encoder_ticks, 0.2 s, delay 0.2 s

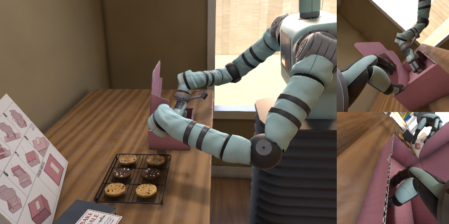R joints 43 29 -44 94 77 -74 4, 471 -31 815, 0 0 -100, 38 93 0, 40, tips 12 13 105, 18 66 105, 4 66 105. L joints 31 36 -15 89 126 -74 -46, 504 127 917, 14 -60 -79, -17 77 -61, 40, tips 13 -13 104, 18 -66 106, 4 -64 105. Torso joints 255. Base. Camera 327 1194 1378, 14 -92 -37, -99 -14 -3
2537,2382,1553,3119,2928,1207,2089,40,12,13,105,18,66,105,4,66,105,2401,2452,1877,3057,3482,1211,1522,40,13,-13,104,18,-66,106,4,-64,105,255,0,0,2048

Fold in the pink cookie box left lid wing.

2537,2379,1550,3109,2925,1209,2083,41,12,13,104,18,66,105,3,67,106,2441,2391,1848,3031,3371,1302,1544,40,13,-14,104,18,-66,106,3,-66,106,254,0,0,2048
